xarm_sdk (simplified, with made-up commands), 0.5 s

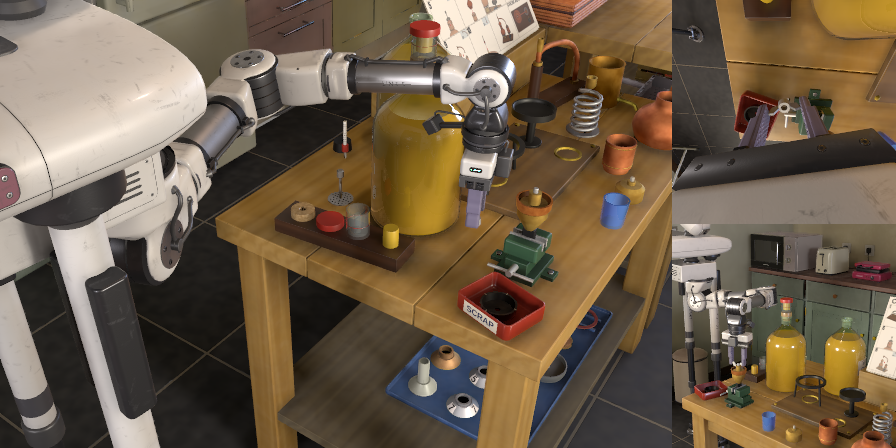R 752 -160 127, -1 0 -100, 90 43 0, 43. Base. Camera -134 -722 802, 59 58 -56, 70 -72 -1
arm.set_servo_cartesian([752.2, -160.3, 127.2, -179.8, -0.4, 115.7])
arm.set_gripper_position(331)
base.move(0.0, 0.0, 0.0)

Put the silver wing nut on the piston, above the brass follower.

arm.set_servo_cartesian([816.5, -203.3, 195.2, -179.8, -0.4, 115.7])
arm.set_gripper_position(310)
base.move(-0.1, 0.0, 0.0)
